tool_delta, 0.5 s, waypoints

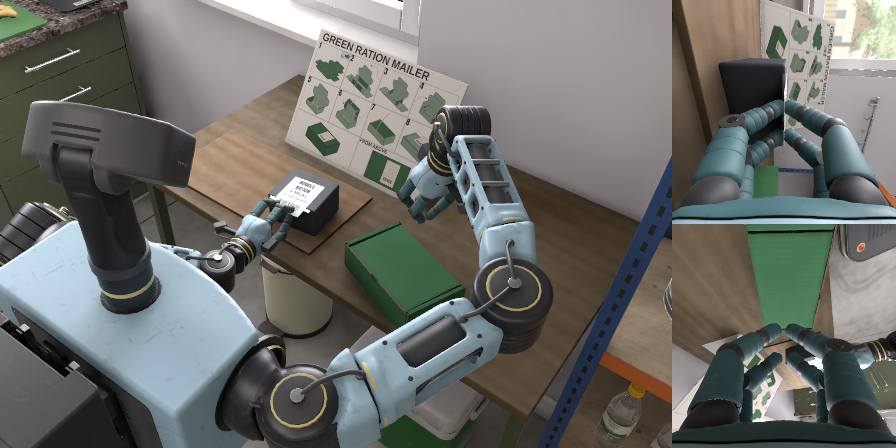R 161 732 844, -16 95 27, -86 0 -51, 3, tips 19 -10 131, 19 9 131, -19 10 131, -19 -10 131. L -104 871 993, 49 4 87, 1 -100 4, 0, tips 19 6 131, 19 -5 130, -19 -6 130, -19 6 130. Base. Camera 1815, 1 68 74, 100 -1 0

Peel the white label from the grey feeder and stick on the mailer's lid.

R500501499500500500501t500500499i500500500m500501499r500500500 L500541471t500489495i500513493m500513493r500485492 B500500500
